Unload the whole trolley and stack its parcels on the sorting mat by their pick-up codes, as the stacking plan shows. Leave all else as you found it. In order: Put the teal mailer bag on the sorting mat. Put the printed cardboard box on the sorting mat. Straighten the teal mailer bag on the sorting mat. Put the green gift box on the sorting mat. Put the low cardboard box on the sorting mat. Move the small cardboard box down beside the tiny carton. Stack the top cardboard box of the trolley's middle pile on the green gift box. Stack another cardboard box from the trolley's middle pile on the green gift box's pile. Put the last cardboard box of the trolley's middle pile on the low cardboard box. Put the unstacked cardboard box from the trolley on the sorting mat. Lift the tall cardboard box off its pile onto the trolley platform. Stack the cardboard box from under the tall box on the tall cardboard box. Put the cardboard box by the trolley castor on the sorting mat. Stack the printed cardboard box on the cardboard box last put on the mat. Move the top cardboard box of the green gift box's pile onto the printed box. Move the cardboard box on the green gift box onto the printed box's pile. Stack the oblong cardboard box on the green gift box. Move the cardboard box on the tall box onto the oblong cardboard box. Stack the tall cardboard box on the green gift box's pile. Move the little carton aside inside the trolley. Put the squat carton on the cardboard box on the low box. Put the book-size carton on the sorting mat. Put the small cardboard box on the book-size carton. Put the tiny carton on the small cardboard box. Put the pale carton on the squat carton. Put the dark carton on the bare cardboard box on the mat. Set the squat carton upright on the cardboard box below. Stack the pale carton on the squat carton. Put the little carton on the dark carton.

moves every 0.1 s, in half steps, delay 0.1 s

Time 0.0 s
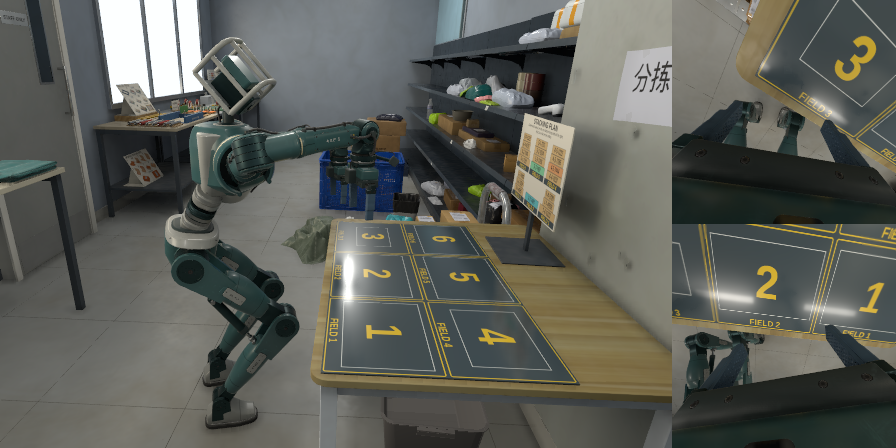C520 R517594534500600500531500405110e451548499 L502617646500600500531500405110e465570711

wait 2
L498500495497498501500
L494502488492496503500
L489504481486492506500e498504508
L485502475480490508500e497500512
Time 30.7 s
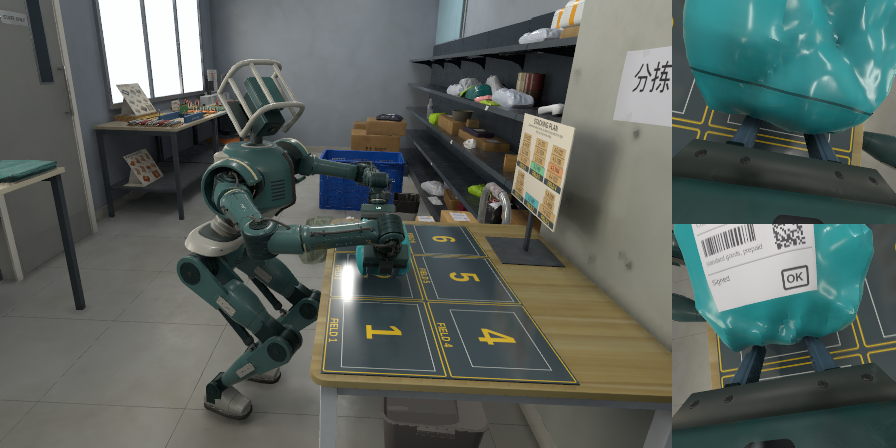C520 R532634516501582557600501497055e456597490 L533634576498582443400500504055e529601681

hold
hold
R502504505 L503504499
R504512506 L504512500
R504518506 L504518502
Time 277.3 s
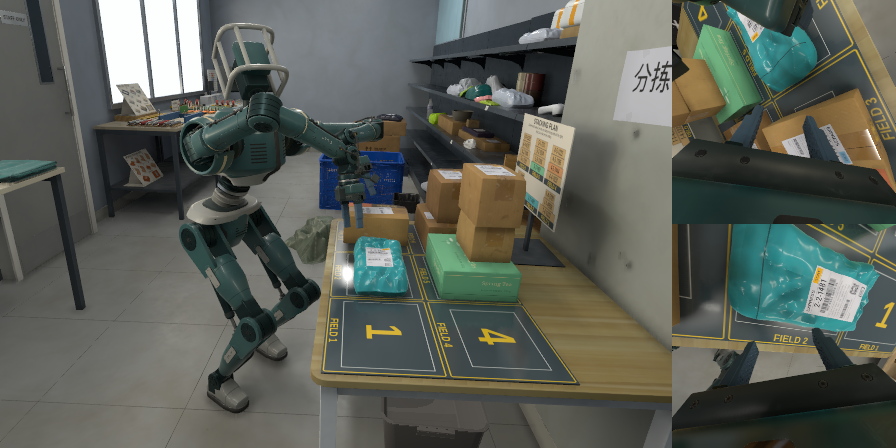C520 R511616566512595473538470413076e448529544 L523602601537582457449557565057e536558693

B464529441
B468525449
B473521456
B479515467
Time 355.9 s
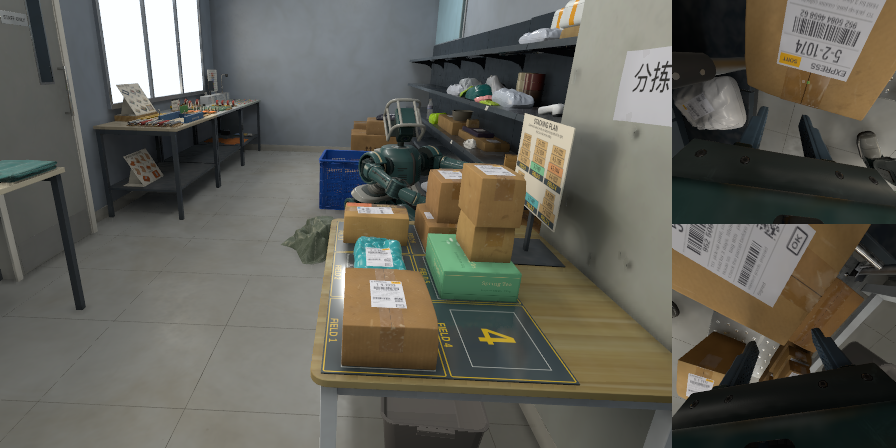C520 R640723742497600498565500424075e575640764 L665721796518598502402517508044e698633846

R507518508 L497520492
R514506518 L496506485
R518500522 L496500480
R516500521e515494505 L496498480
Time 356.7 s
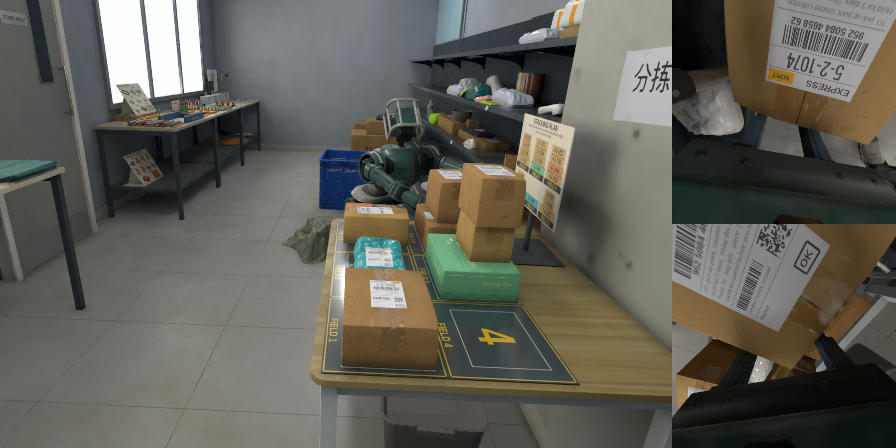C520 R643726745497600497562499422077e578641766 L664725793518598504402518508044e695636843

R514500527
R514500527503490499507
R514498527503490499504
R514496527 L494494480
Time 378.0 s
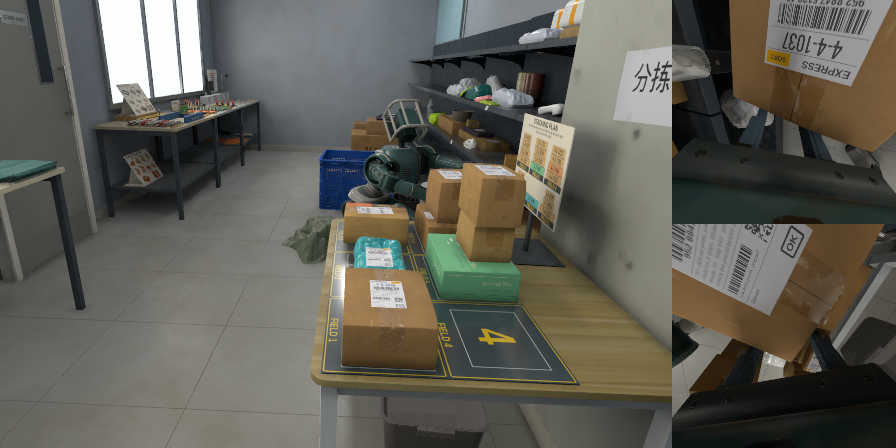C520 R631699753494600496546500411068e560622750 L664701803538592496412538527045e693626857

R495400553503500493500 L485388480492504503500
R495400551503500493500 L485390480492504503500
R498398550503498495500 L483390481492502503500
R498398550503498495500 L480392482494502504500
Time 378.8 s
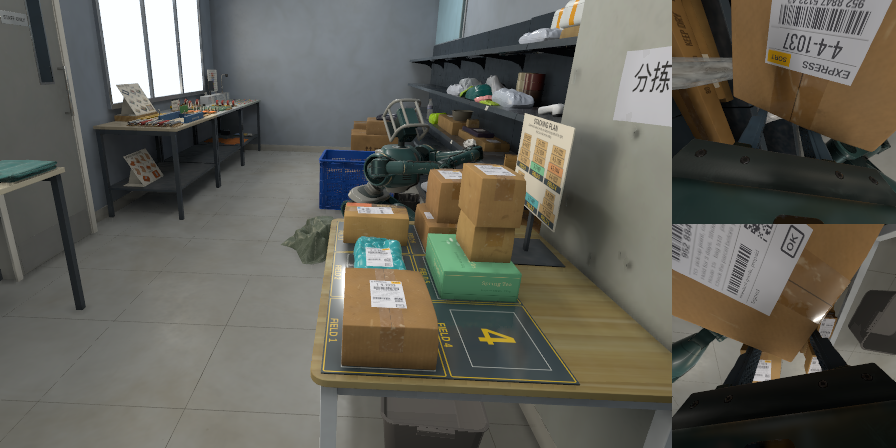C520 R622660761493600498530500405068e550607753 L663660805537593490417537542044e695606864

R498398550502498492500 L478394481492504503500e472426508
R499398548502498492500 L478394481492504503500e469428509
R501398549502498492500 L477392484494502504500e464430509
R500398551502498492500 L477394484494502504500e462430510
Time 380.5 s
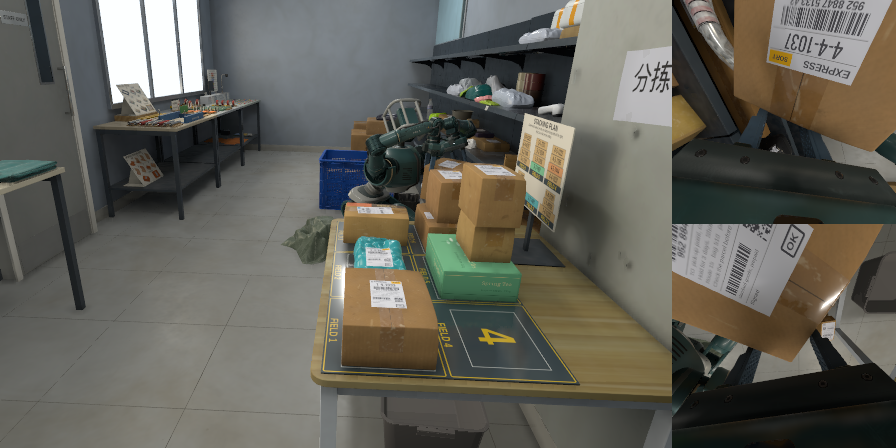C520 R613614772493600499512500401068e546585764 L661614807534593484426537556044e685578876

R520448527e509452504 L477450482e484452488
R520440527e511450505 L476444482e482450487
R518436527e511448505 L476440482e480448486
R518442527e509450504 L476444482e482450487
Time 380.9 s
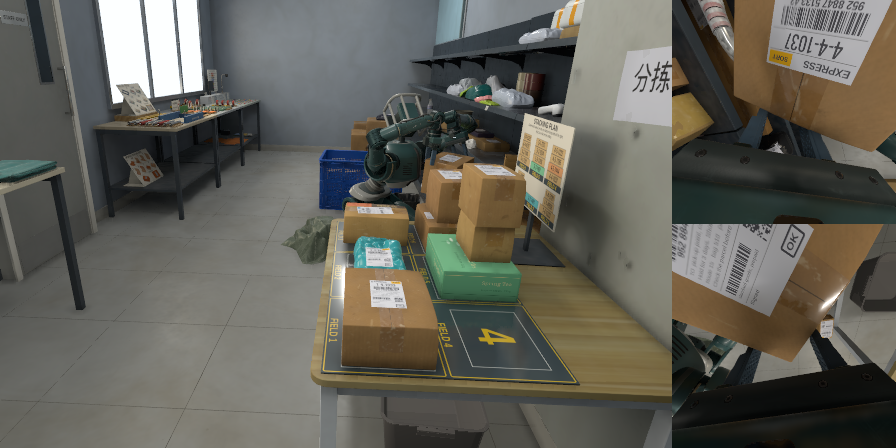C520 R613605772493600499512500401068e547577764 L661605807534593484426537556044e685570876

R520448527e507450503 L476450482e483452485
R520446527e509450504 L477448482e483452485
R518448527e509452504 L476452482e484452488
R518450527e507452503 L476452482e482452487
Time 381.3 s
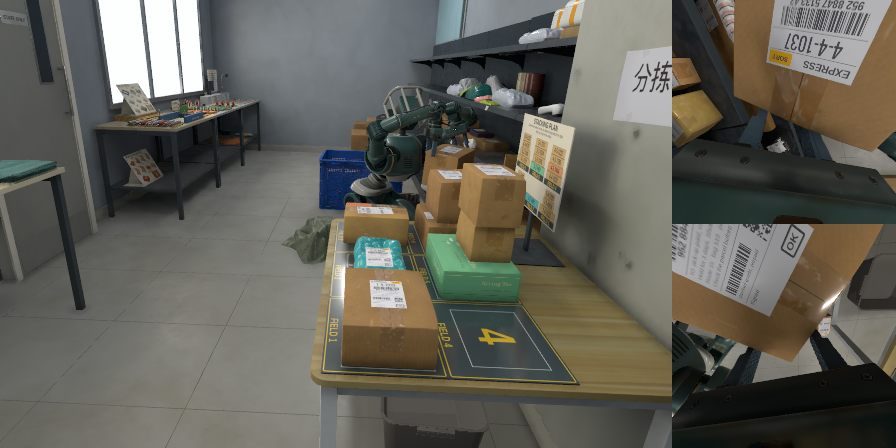C520 R613595772493600499512500401068e547567764 L661595807534593484426537557044e684560876

R518450527e507450503 L476452482e485452486
R519446529e509448504 L477448482e485450486
R520444527e509448504 L477448482e484450488
R520444527e509448504 L476446482e482450487
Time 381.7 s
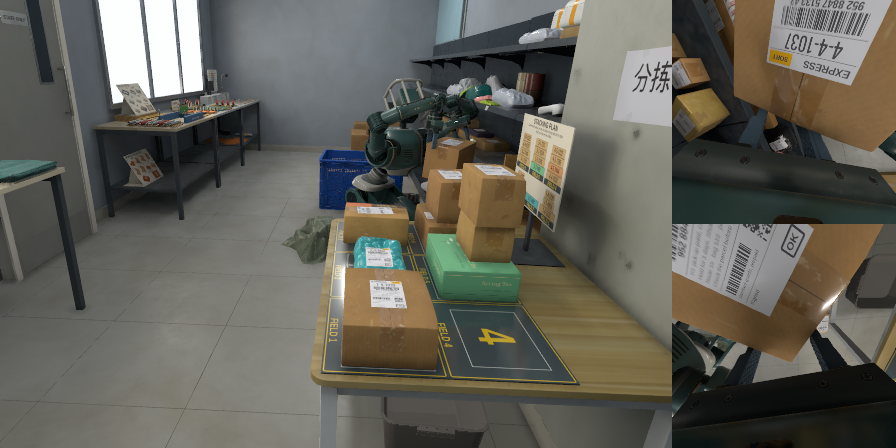C520 R613585772493600499512500401068e547555764 L661585807534593484426537557044e684548876

R518446527e509450504 L476448482e482450487
R518446527e509450504 L476448482e482450487
R518452527e507452503 L475454483e485454486
R518462527e506456501 L475466483e486456487
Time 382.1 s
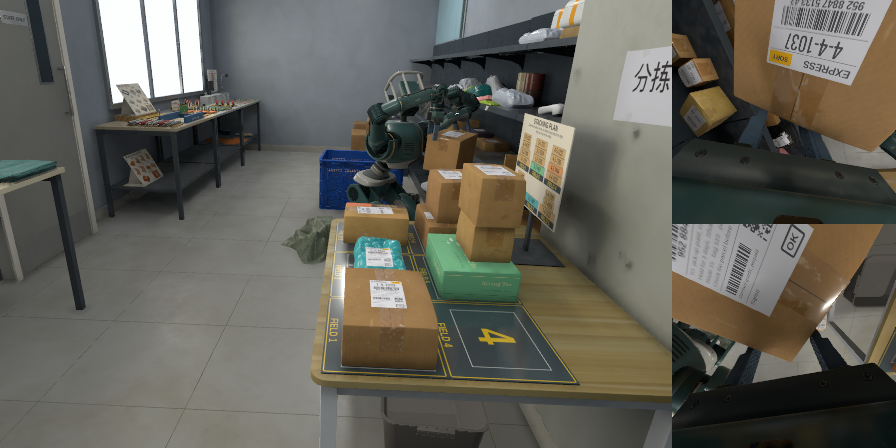C520 R613575772493600499512500401068e546546764 L661575806534593484426537556044e684539876

R518474527e506470501 L476478482e486470487
R520486527
R520490527
hold
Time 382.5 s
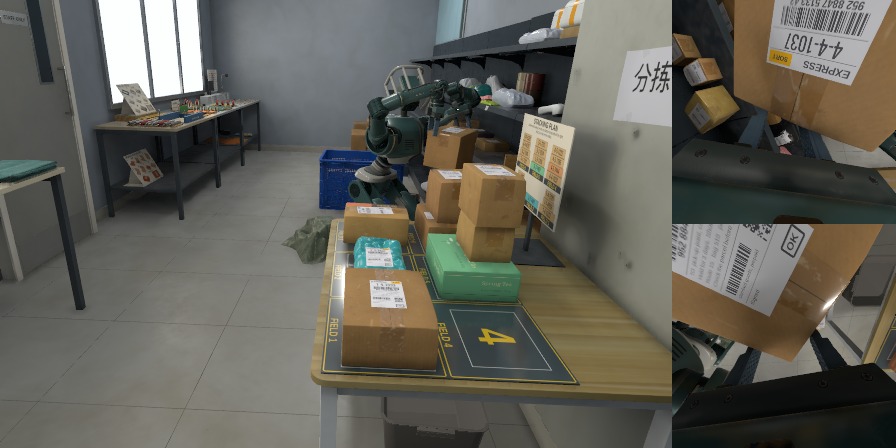C520 R613573772493600499512500401068e546543764 L661573806534593484426537556044e685536876

hold
hold
B498499502
B493496507
B486491514
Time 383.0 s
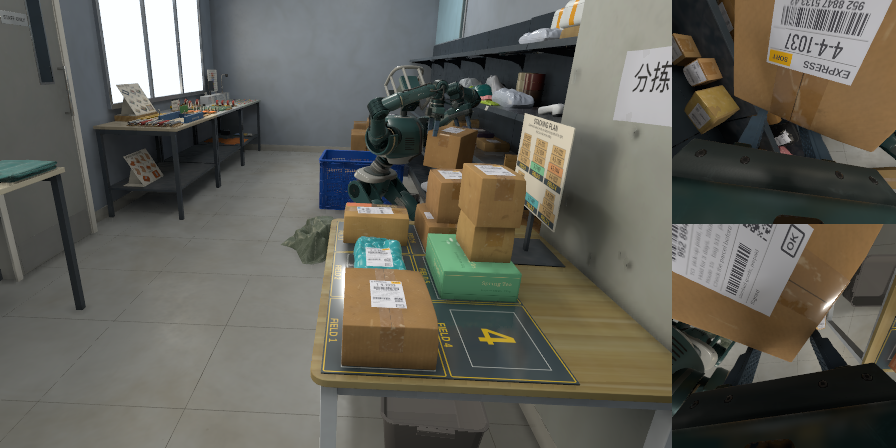C520 R613573772493600499512500401068e546543764 L661573807534593484426537556044e684536877

B479486522
B471482530
B465478536
B459473542
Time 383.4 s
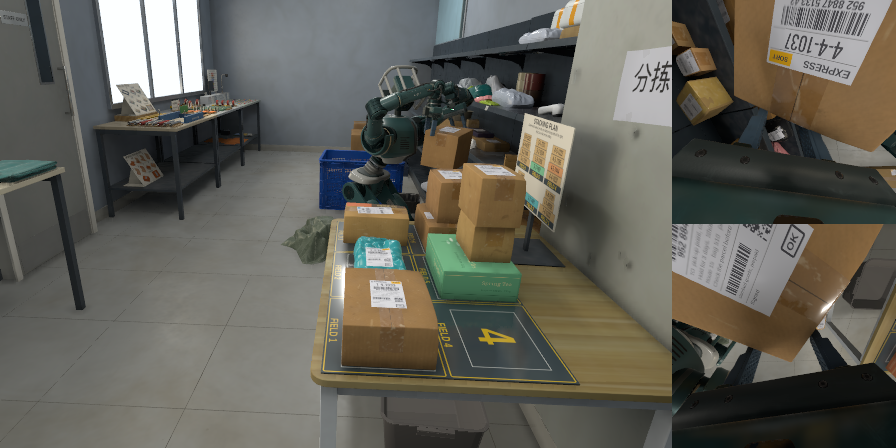C520 R610573775493600499518500402068e543543763 L655573813535593486423537552044e675536884

B455470548
R515488529502486492500 B451467553
B448464556
B445463558
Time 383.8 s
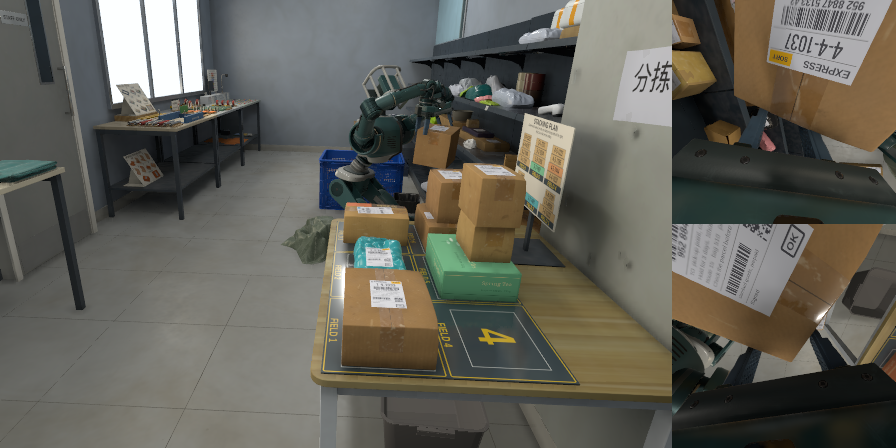C520 R600573785493600498534500406068e535543761 L638573830537593492415537538044e641536905

B444462560
B443461561
L484490474493492501500 B443460561
R505488531 B444462559
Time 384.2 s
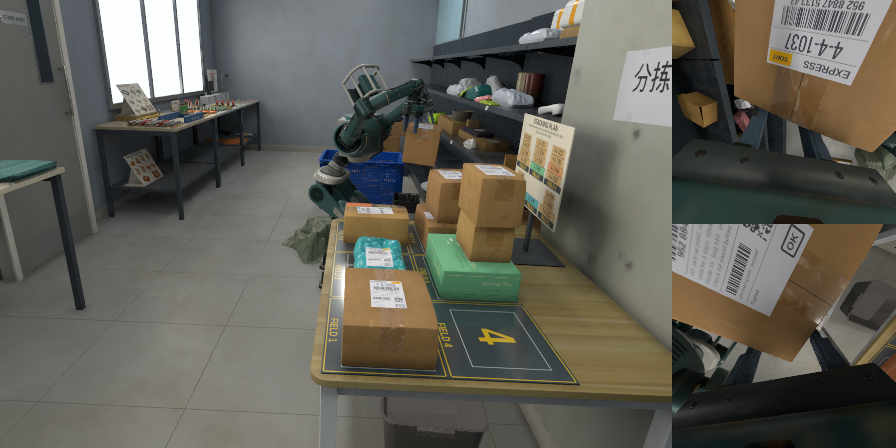C520 R588573792494600497549500413068e529543759 L619573843538593498410537524044e615536916

L486492473 B446463559
B449465555
B452468551
B456471547
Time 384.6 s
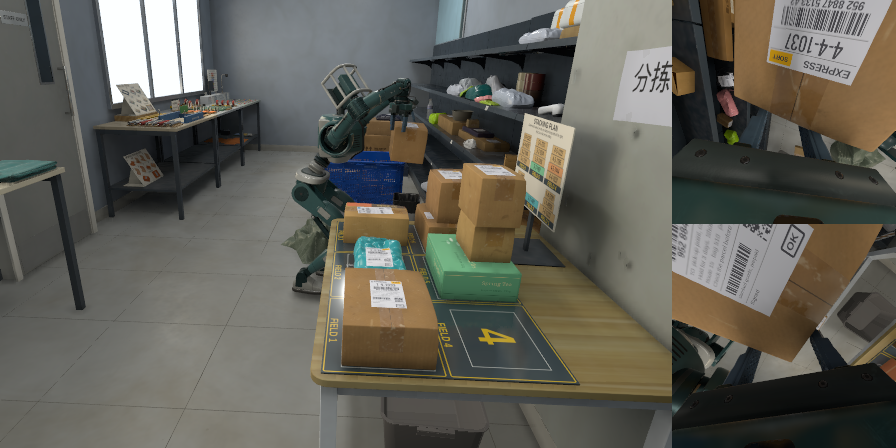C520 R573572798495600495565500424068e521543754 L593572854538593505407537506044e571536925

B461474541
B467478535
B473483528
B480488521
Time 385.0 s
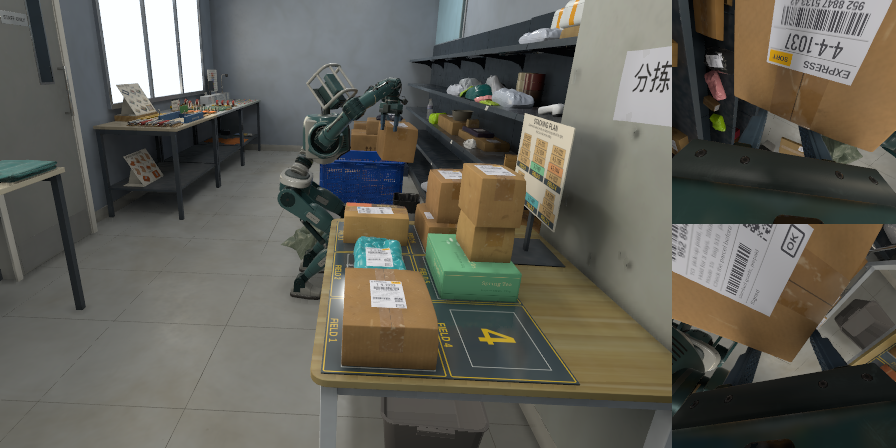C520 R563572800495600495573500432068e517543751 L577572858537593509407537495044e548536927

B488493513
B495497505
B497497496
B494494486
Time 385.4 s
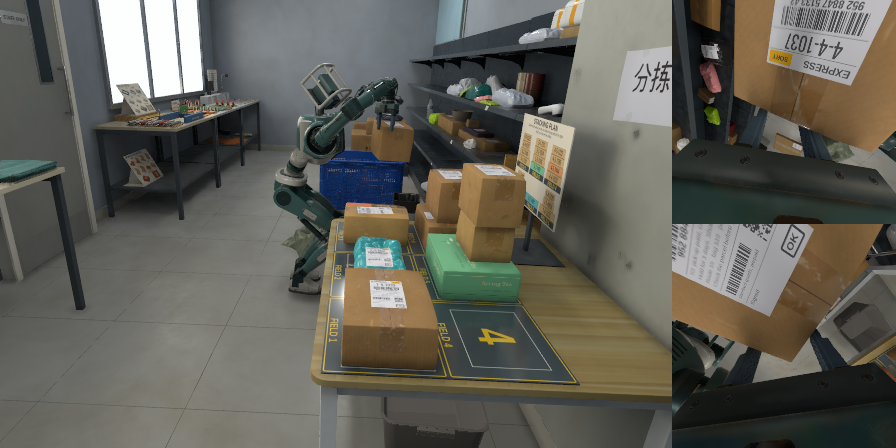C520 R560572801495600495576500434068e516543749 L572572859536593510408537492044e543536926

B489488475
B483483464
B478479455
B474476446
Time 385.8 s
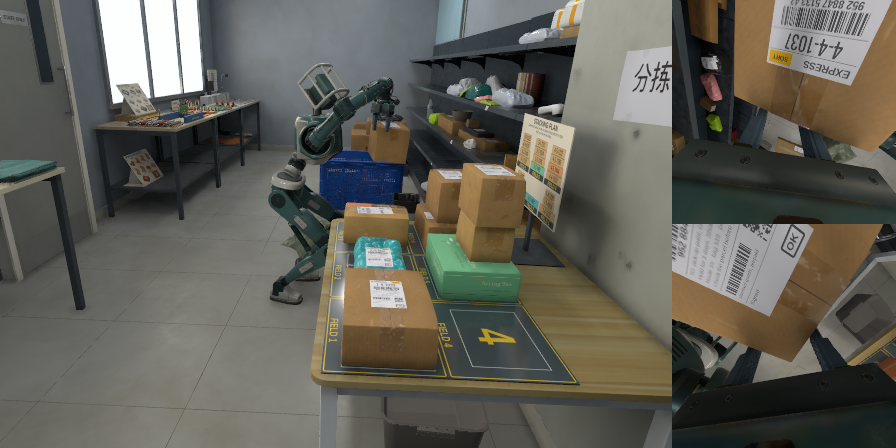C520 R549573788495600495570500428068e497543739 L566573845537593507407537500044e542536912

B471473439
B469471433
B466469428
B464467424
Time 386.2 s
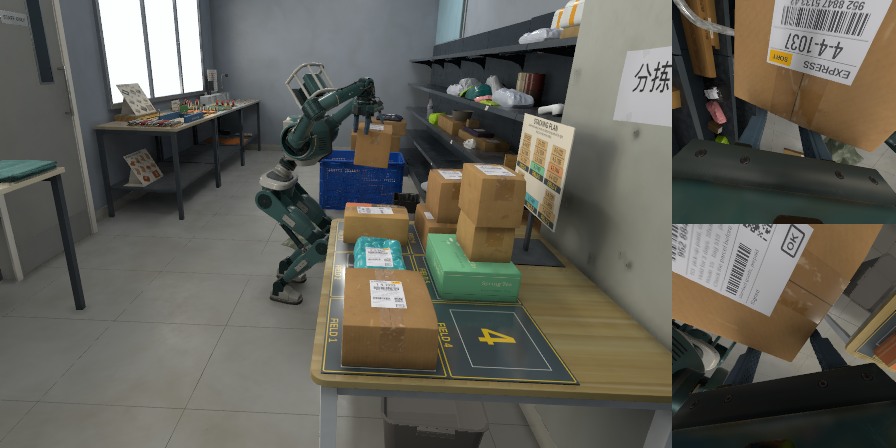C520 R520573763494600496554500416068e457543724 L547572815538593500409537518044e537536884

B463466423
B463466422
B464467423
B466469427
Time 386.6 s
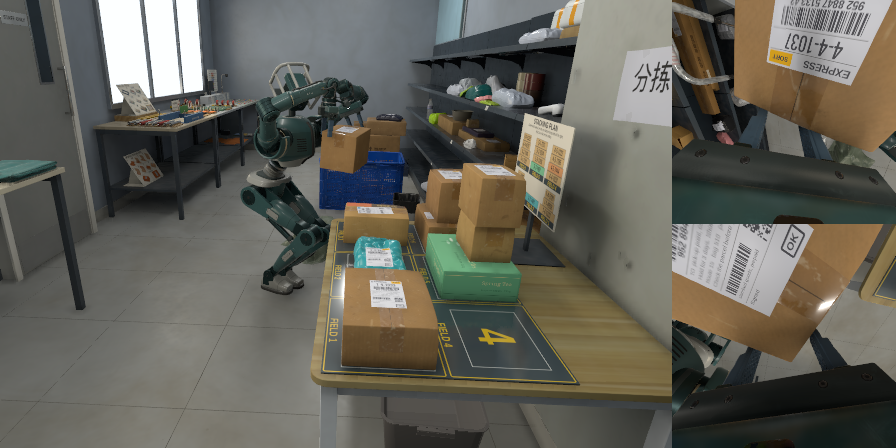C520 R478573740493600498533500406068e408543718 L517572785537593491416537539044e523536854

B468470431
B470472436
B473475443
B478479451
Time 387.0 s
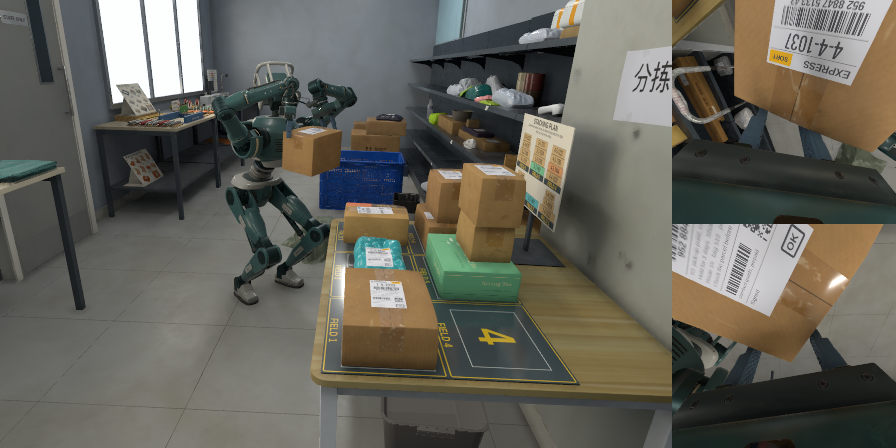C520 R438573729493600499513500401068e367543721 L485572765534593484426537555044e506536833

B483483461
B487486470
B492491482
B496496492
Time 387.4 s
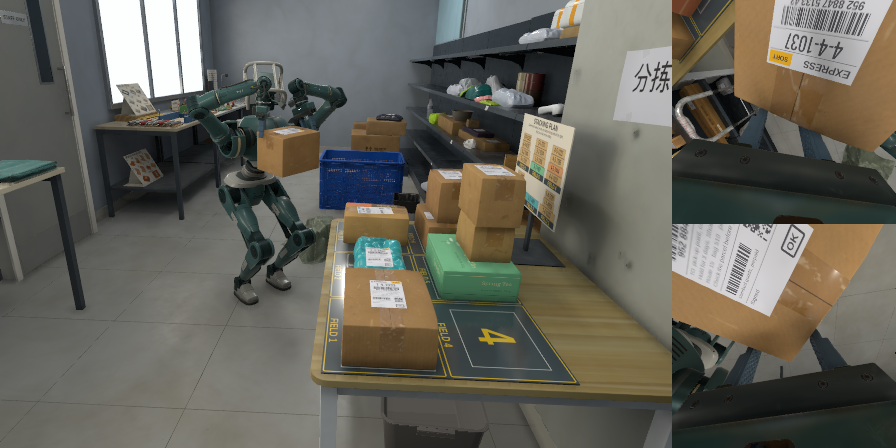C520 R416572727493600500502500400068e348543726 L467572757532593480432537563044e497536824

B502499498
B507497498
B513494497
B518490495
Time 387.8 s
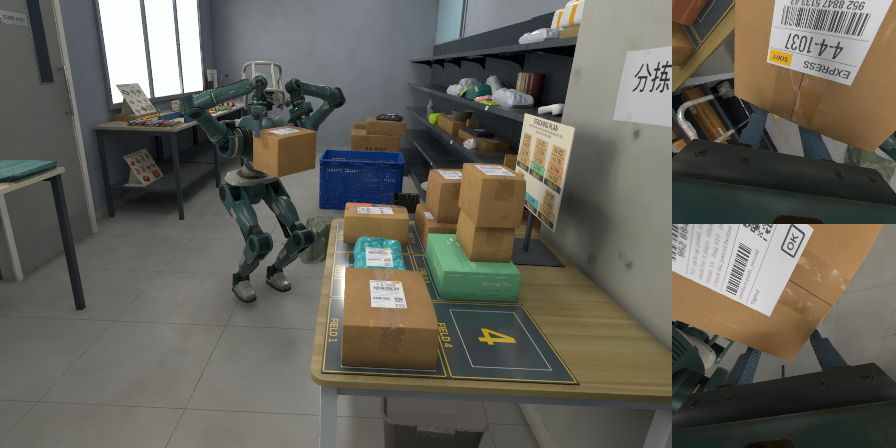C520 R415572725493600500501500400068e348543723 L466572755532593480433537564044e498536820

B522487493
B527485491
B532483490
B537481489
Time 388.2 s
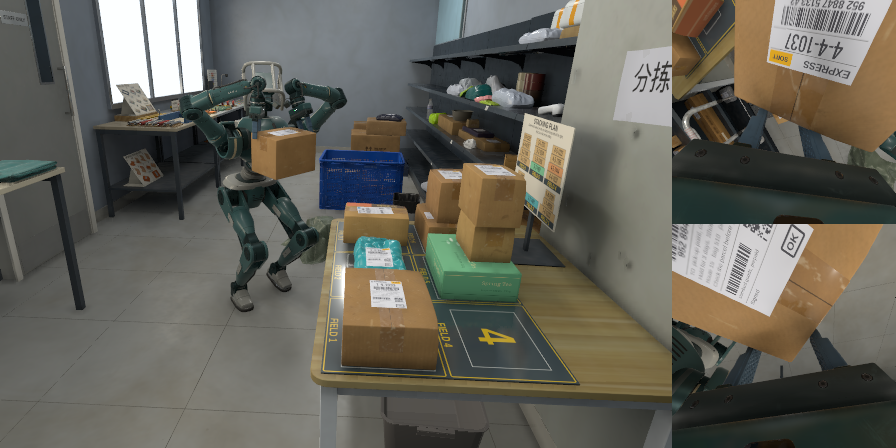C520 R415572713493600500499500400068e347543712 L467572741532593479434537566044e500536805

B541478488
B545476487
B549474486
B552472485
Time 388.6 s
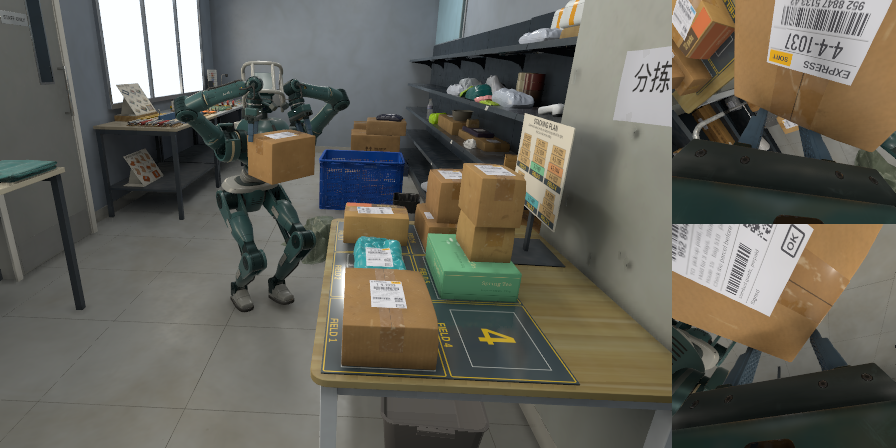C520 R414572695493600500495500400068e347543698 L467572722531593478437537568044e502536786

B554471484
B557469483
B560468482
B561467482
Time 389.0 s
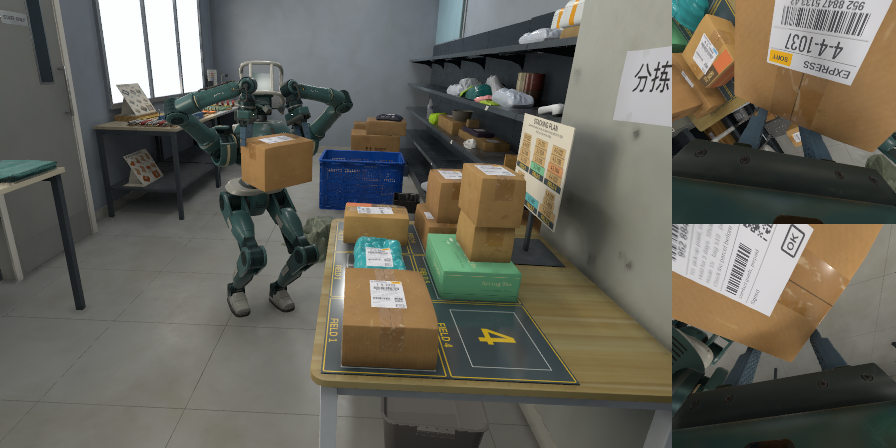C520 R413572668493600501491500400068e345543674 L467572692530593476440537571044e505536755

B563466481
B564465481
B565465481
B564465481
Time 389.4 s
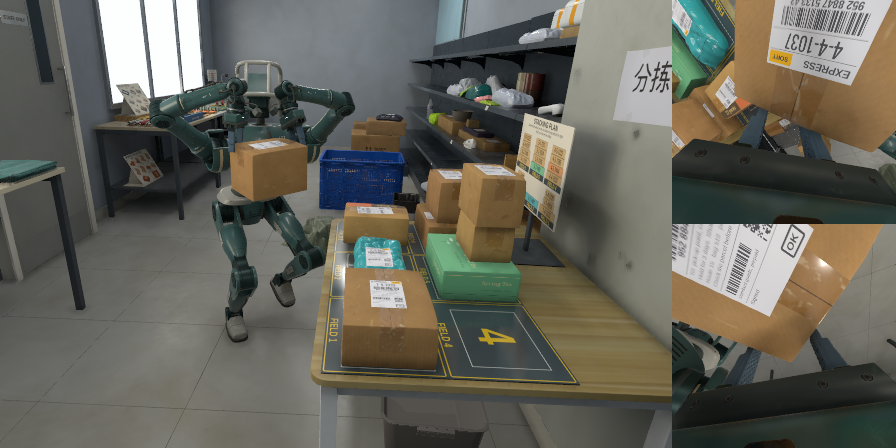C520 R408572632493600501484500401068e341543639 L464572653528593475445537574044e506536709

B564465481
B564466481
B562467481
B560468482
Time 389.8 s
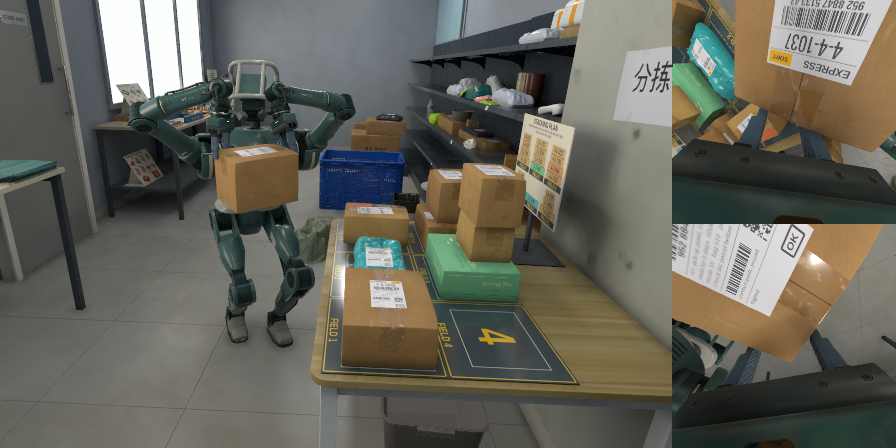C520 R403572605493600502479500402068e337543618 L459572622527593473448537577044e505536680

B558468483
B556469483
B553471484
B550474485
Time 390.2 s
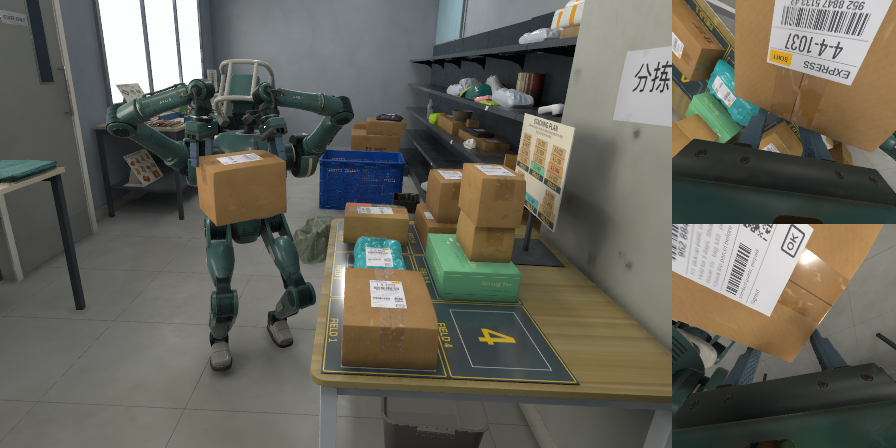C520 R396573576493600502474500403068e331543593 L453573590525593472453537580044e501536646

B547475486
B543477487
B538480489
B534482490
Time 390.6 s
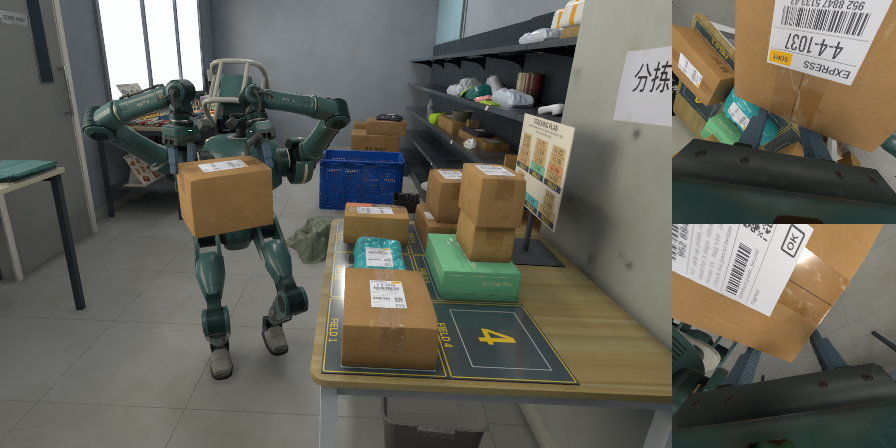C520 R388573551493600502469500405068e324543570 L446572563524593471457537582044e497536614

B530484491
B526487492
B520490494
B514492496
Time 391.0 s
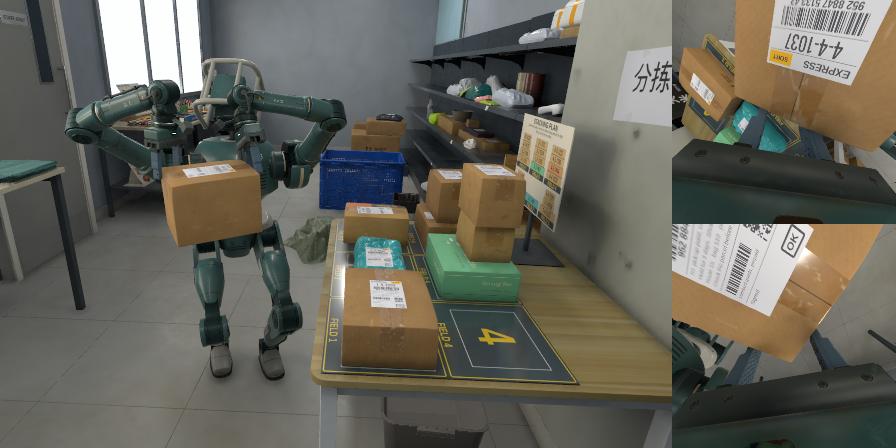C520 R384573537493600503467500406068e320543559 L442573548523593470459537583044e494536599

B509495498
B505498499
hold
hold
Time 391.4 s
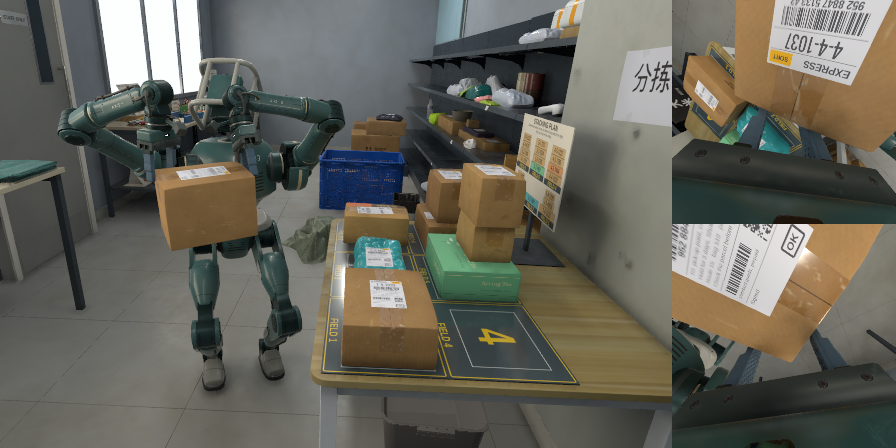C520 R383573534493600503466500406068e319543556 L441572544523593470459537583044e494536595

hold
hold
hold
B503499503
B508496511
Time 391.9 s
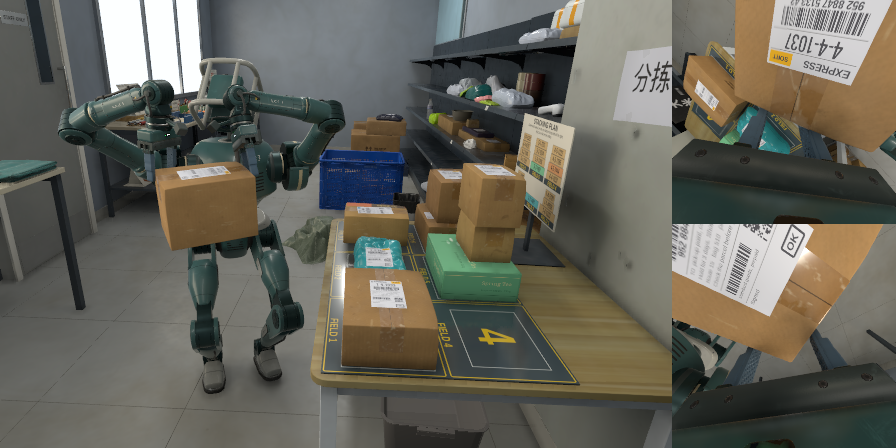C520 R383572534493600502466500406068e320543556 L441572544523592470459537583044e494536595

B515492521
B522489530
B528487537
B534484546
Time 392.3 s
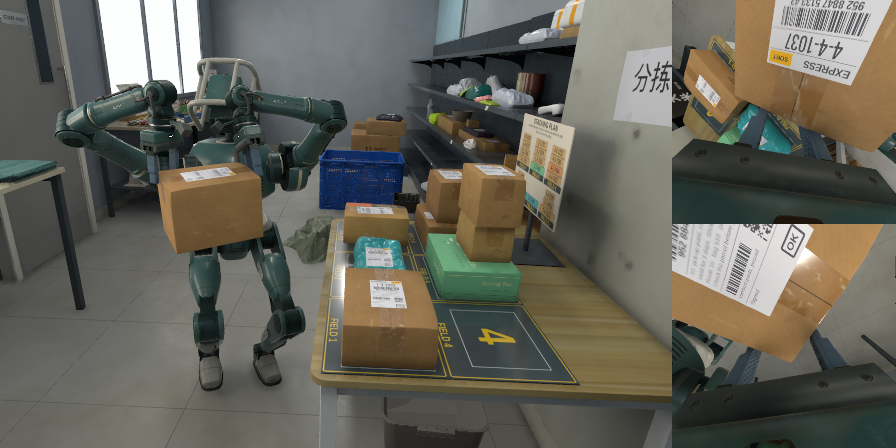C520 R388572526493600502472500404068e324543545 L446572540525592471455537581044e495536594

B540482554
B545480560
B550478566
B553476571
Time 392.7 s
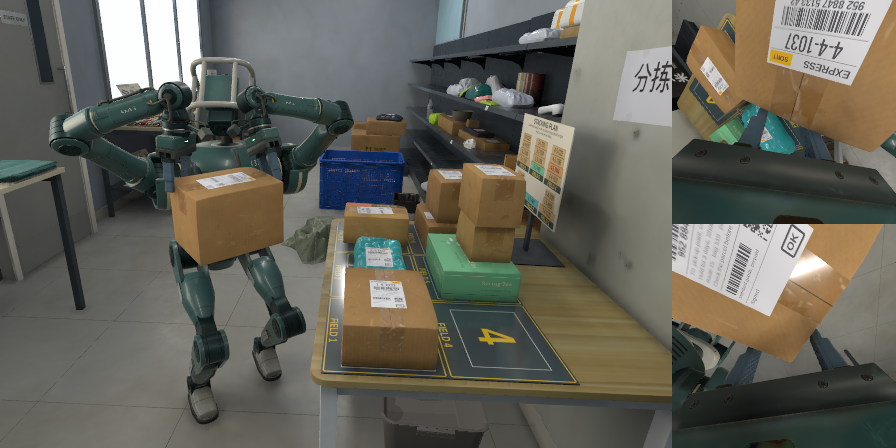C520 R405572506493600501487500401068e338543515 L460572528529592475442537573044e500536590

B556476574
B558475577
B559475579
B561474581
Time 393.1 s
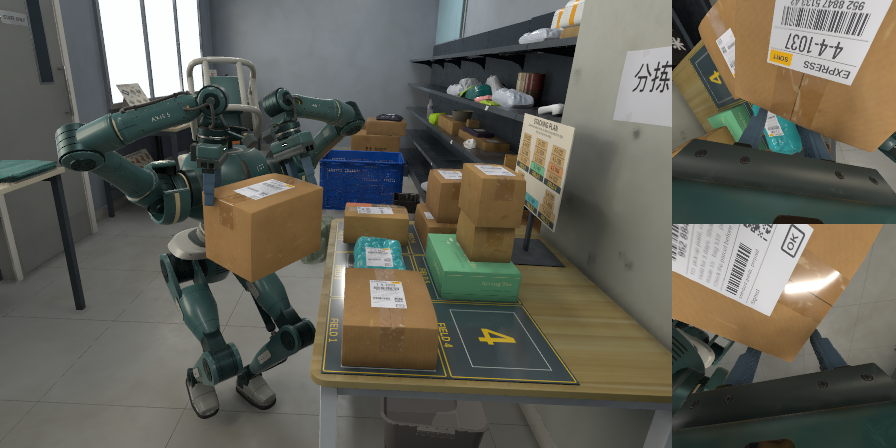C520 R439572480493600499513500401068e377543467 L486572515534592483426537556044e511536585

B561474581
B560474580
B557475576
B555476574
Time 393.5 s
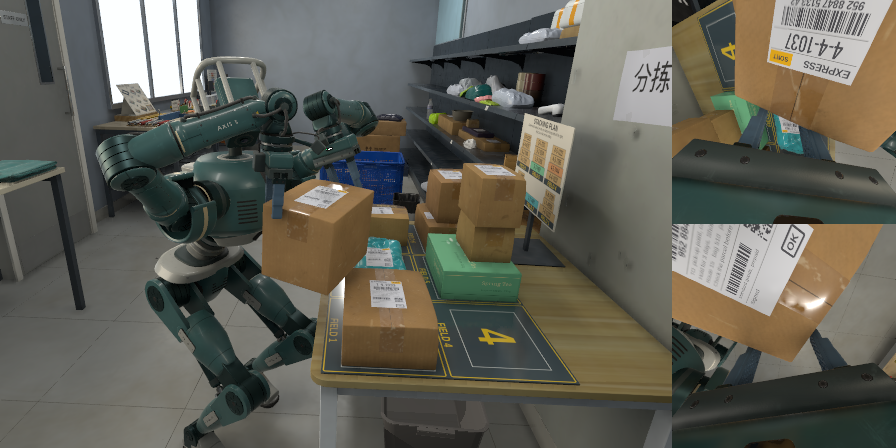C520 R476573464493600498537500407068e419543436 L514573510537592492414537536044e520536583

B552477570
B548479565
B544481559
B539482552
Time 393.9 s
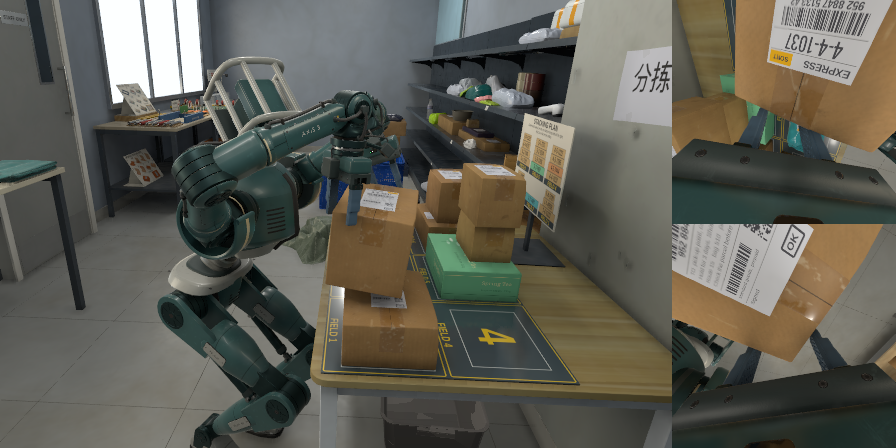C520 R506573458494600497553500415068e449543422 L535573510538592499409537519044e526536584

B532485543
B526487536
B520490527
B514493518
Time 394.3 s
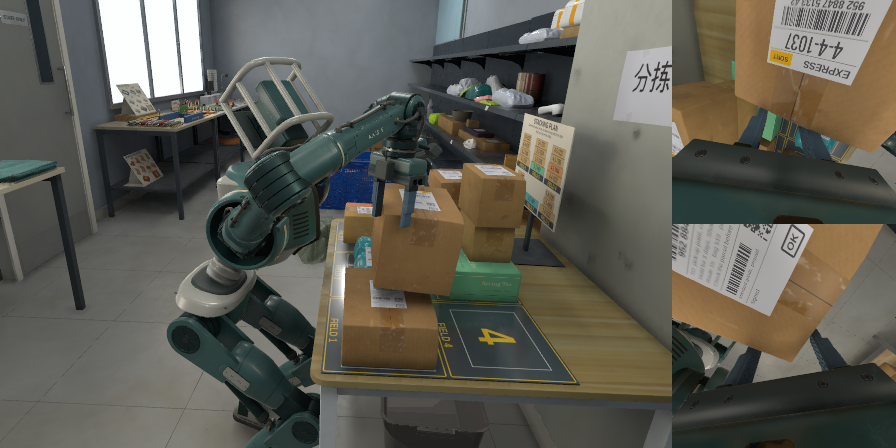C520 R531573458494600496565500424068e482543413 L552573514538592505407537506044e533536585

B507497509
hold
hold
hold
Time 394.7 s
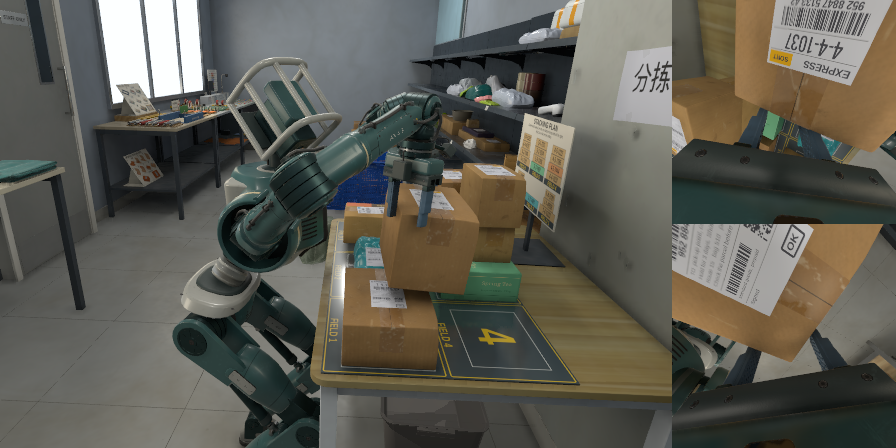C520 R536572458495600495567500426068e486543413 L554573514538592506407537503044e533536585

hold
hold
R502490532 L492490472
R511492528 L502494468
R525496521e507488512 L516498466
